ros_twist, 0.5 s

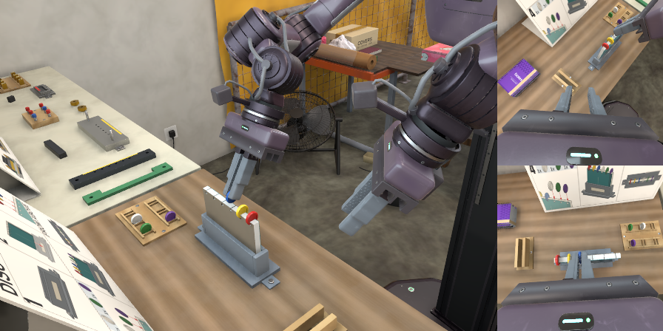R 602 -92 1006, 52 6 -85, 11 -99 0, 4. L 546 124 1059, 36 -39 -84, -74 -68 0, 30. Base. Camera 870 437 1402, -43 -75 -51, -84 53 -7

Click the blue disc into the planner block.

right_twist: {linear: {x: 0.001, y: 0.000, z: -0.038}, angular: {x: 0.00, y: 0.00, z: 0.00}}
right_gripper: {position: 0.000}
left_twist: {linear: {x: 0.000, y: 0.000, z: 0.000}, angular: {x: 0.00, y: 0.00, z: 0.00}}
left_gripper: {position: 0.030}
cmd_vel: {linear: {x: 0.000, y: 0.000}, angular: {z: 0.000}}
